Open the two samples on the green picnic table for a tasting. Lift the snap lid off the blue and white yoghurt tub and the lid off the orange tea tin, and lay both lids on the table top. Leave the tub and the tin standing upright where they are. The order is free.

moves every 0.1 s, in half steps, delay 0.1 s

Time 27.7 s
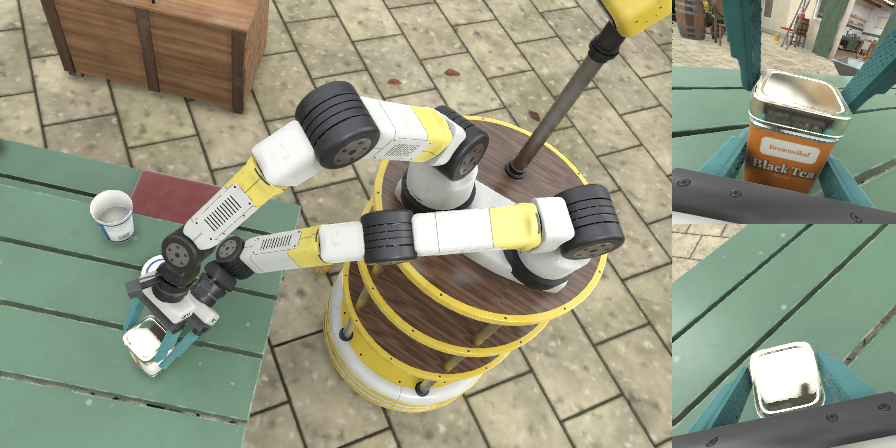C558 R444785345466587463426500567081e524661392 L444802345437534430426500567074e559729384

hold
L504498499
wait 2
R504492501
R502486501
R504482501
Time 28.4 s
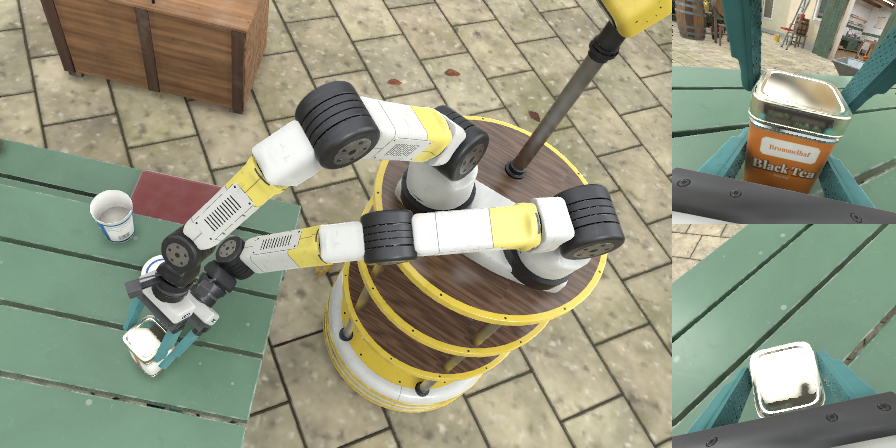C558 R444784344466587463426500567081e524661392 L444802345437534430426500567074e559729384

R504478499
R502474501
R502472501
R504472499
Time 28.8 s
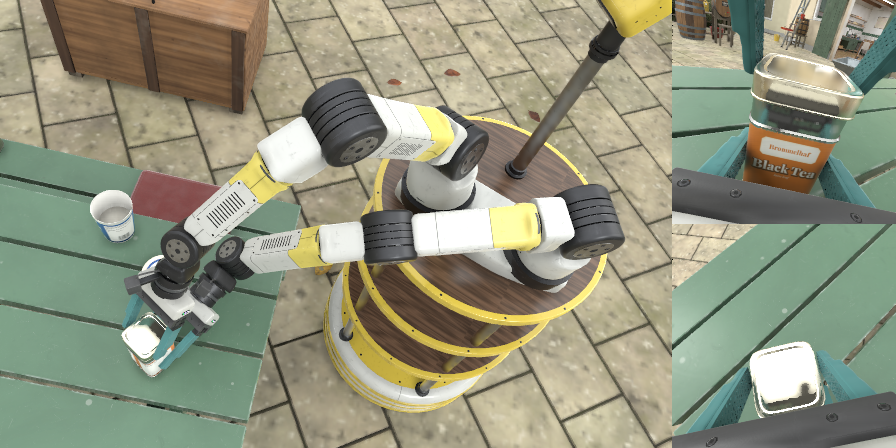C558 R444780345466587463426500567081e526659392 L444802344437534430426500567074e559729384

R502478501
R502488501
hold
hold
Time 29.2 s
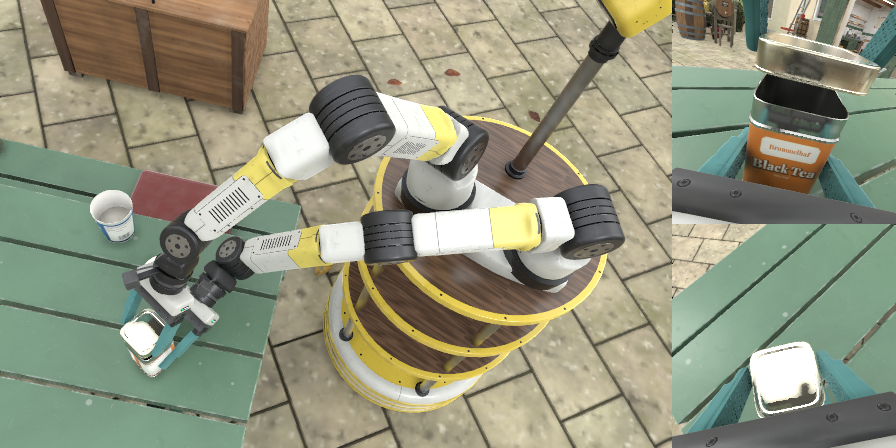C558 R444776345466587463426500568081e529657391 L444802344437534430426500567074e559729384

hold
R488498511 L502498501500500500537
R470496522
R449496535
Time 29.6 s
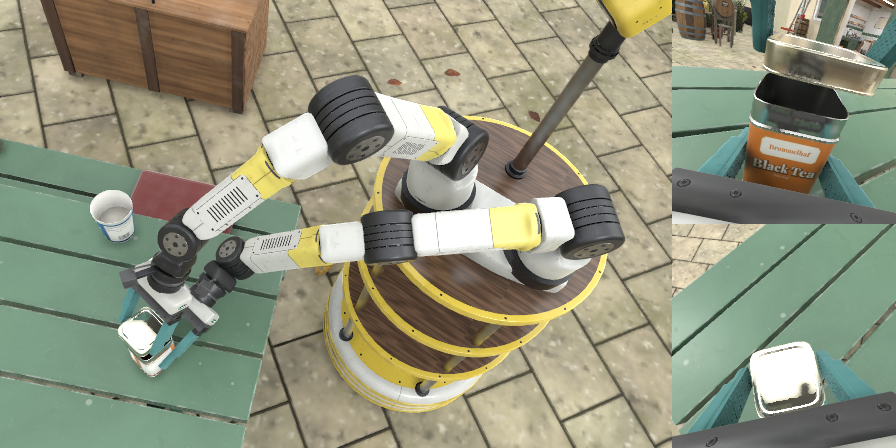C558 R442776346466587463426500568081e528657391 L443802344437534430426500567074e559729384

R433496547
R424498553
R421502556 L504494501
R426520551 L515490511
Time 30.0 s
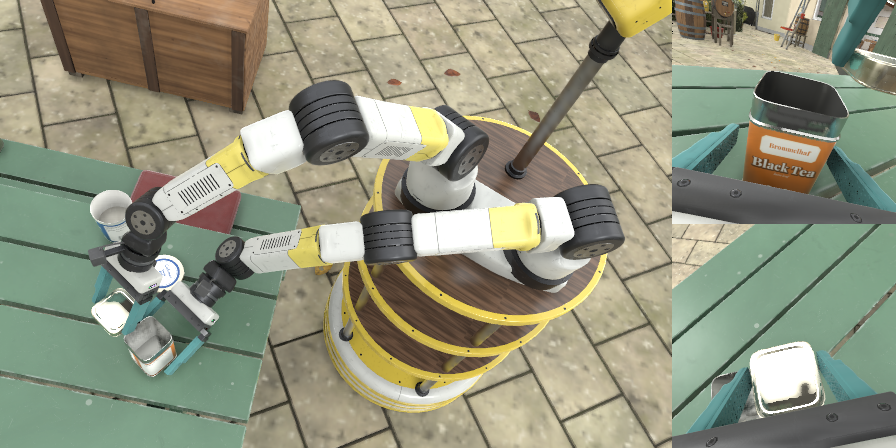C558 R426776356467587463426500567081e521663394 L443802345437534430426500567110e559729384

R435542545 L527484524
R454568532 L541474543
R474584521 L553464557e497422515
R490590509 L558456560
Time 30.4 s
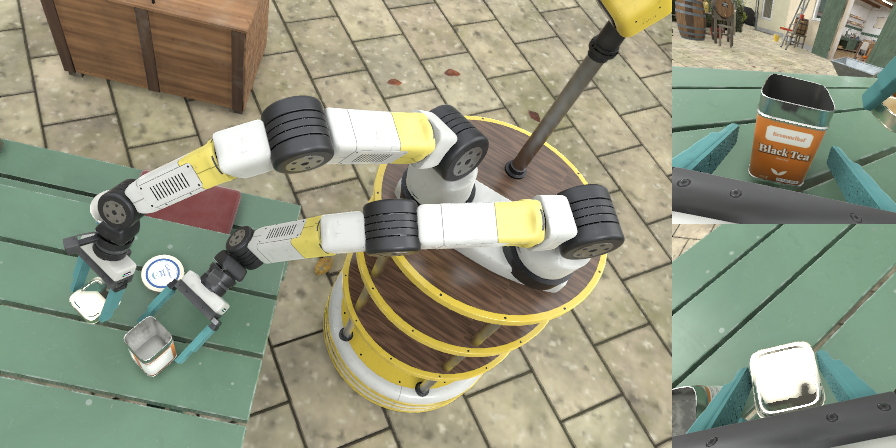C558 R414785364467587463426501567081e510677399 L448799350437534430426500567110e559720384

R500588502 L555454557
R504568499 L544460545
R504548501 L530472530
R502530500 L516484515
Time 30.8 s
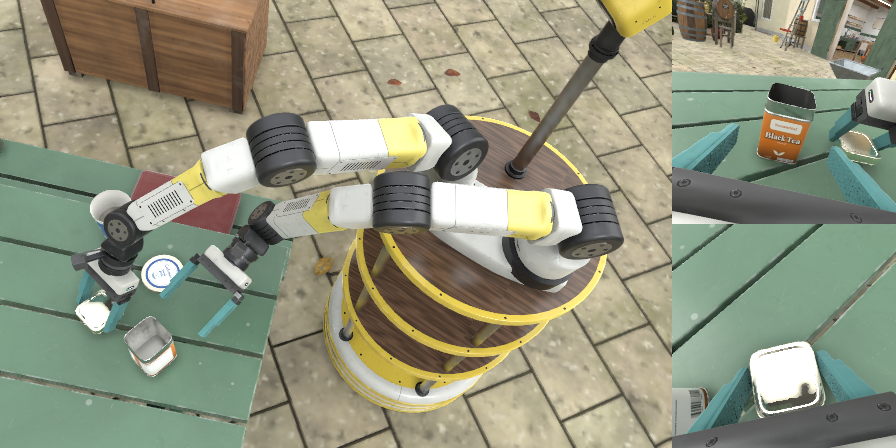C558 R412805365466587463426500567081e505690400 L460790363437534430426500567110e559703387

R502520501
R502508501 L502498501
hold
hold
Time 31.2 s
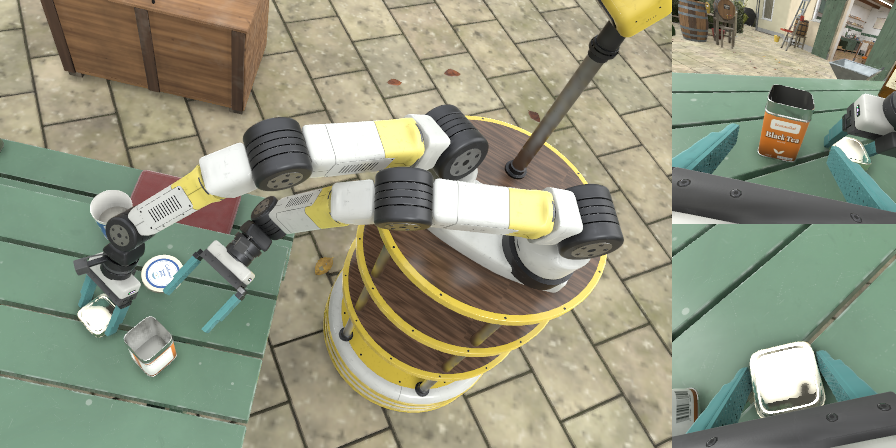C558 R412809365466587463426500568081e503694401 L461789364437534430426500567110e560701387

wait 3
L504498499
hold
hold
L502498500
hold
R502498501500500500529
hold
hold
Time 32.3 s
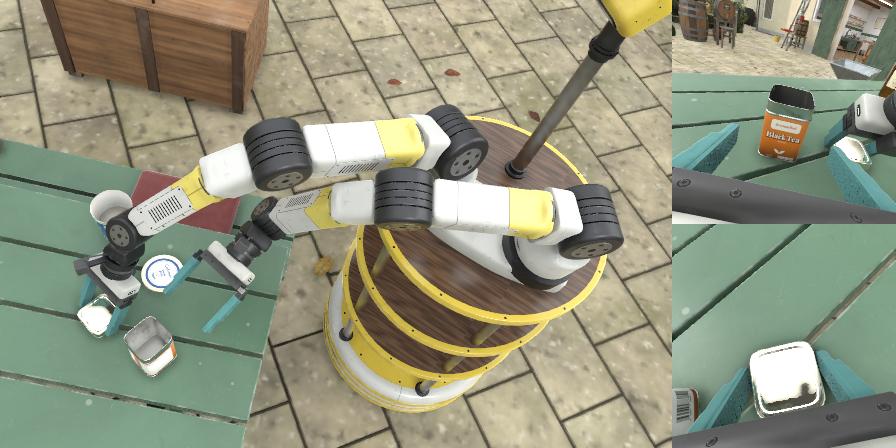C558 R412809365466587463426500567081e503694401 L461789363437534430426500567110e560701387

hold
hold
hold
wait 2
R504482501
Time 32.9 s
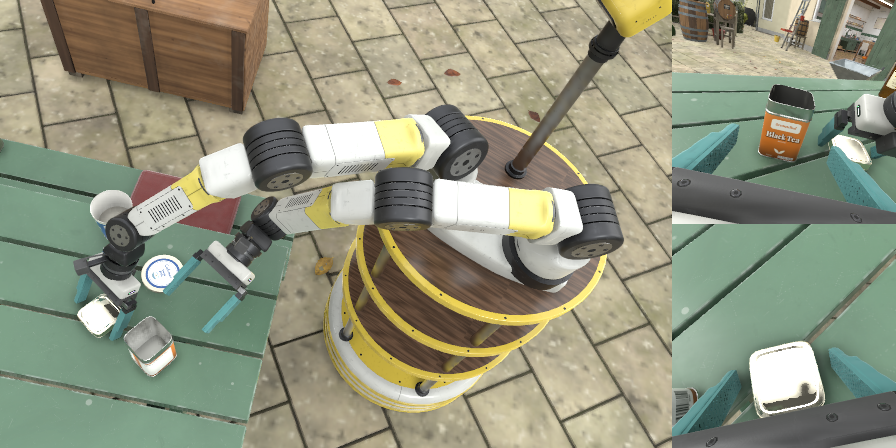C558 R412809365467587463426500567110e503694401 L461789363437534430426500567110e560701387

R504464501
R505440503
R508422508
R513412513
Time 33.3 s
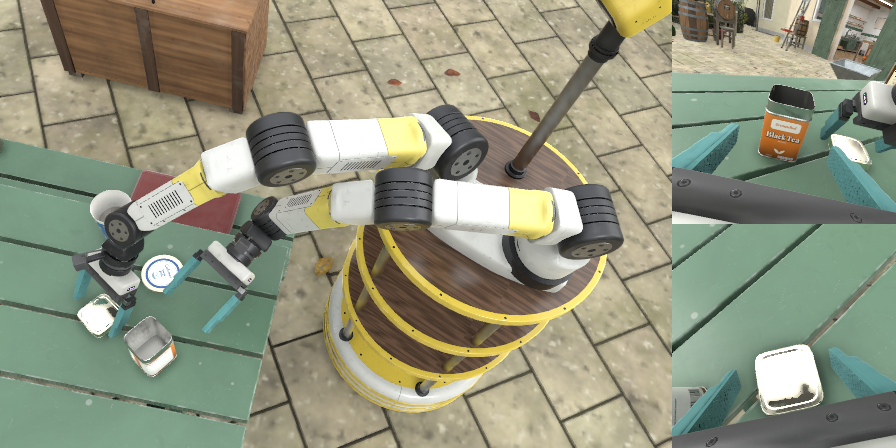C558 R413802365466587463426500567110e505688400 L461789363437534430426500567110e560701387

R519410518
R522414522
R524422521
R518438516
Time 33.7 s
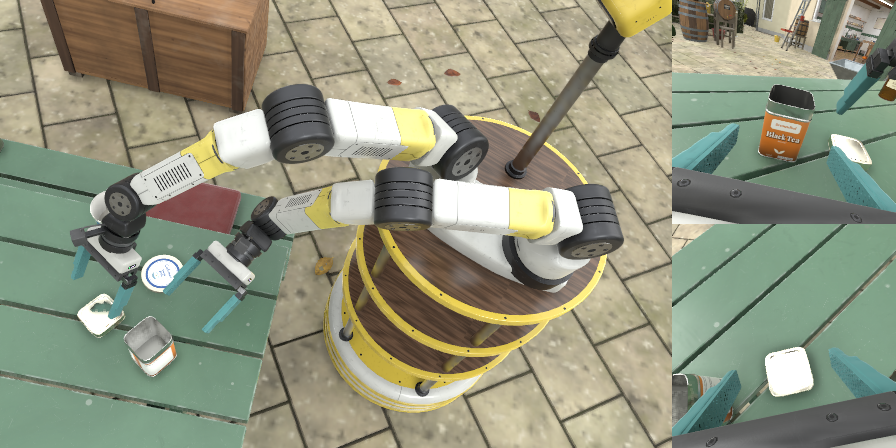C558 R416783369466586463426500568110e511673402 L461789364437534430426500567110e560701387

R512458514
R508478506
hold
hold
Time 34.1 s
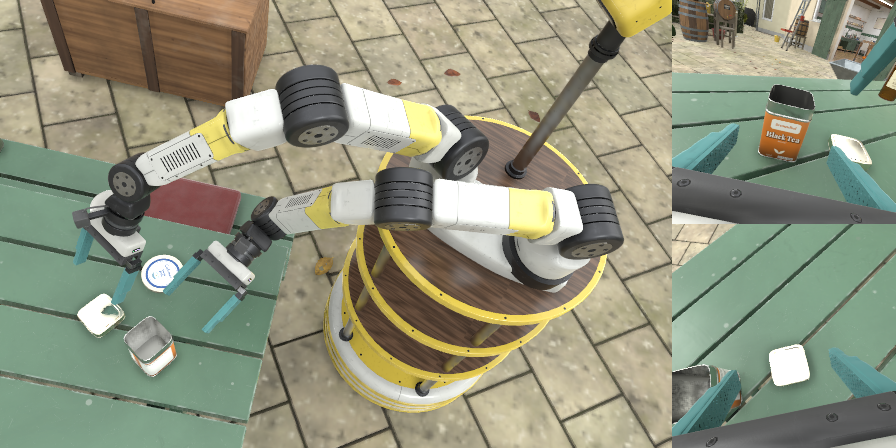C558 R418774372466587463426500568110e515665404 L461789363437534430426500567110e560701387

hold
hold
hold
hold
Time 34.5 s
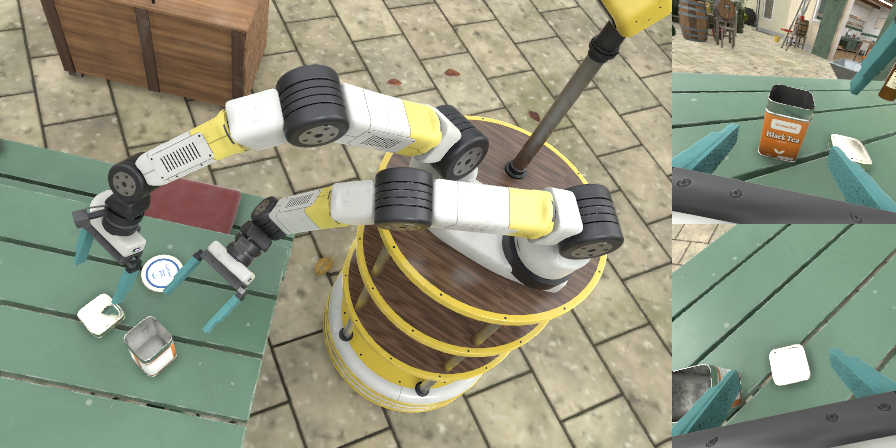C558 R418774372466587463426500567110e515665404 L461789364437534430426500567110e560701387

hold
hold
hold
hold
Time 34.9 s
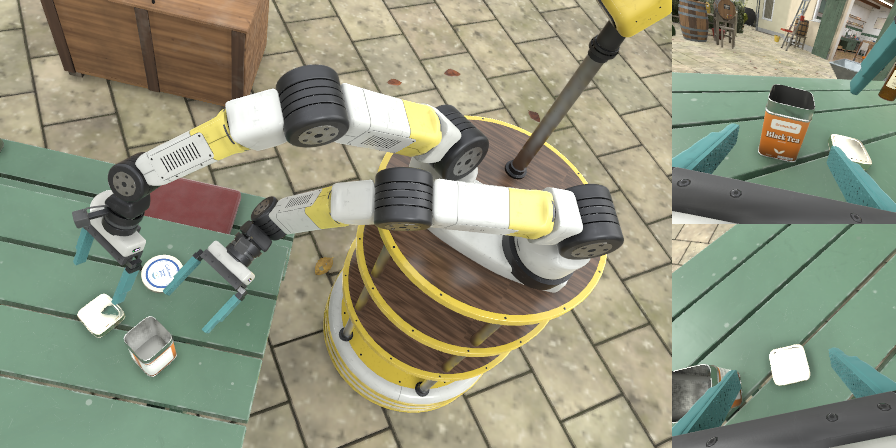C558 R418774372466587463426500567110e515665404 L461789364437534430426500567110e560701387

done
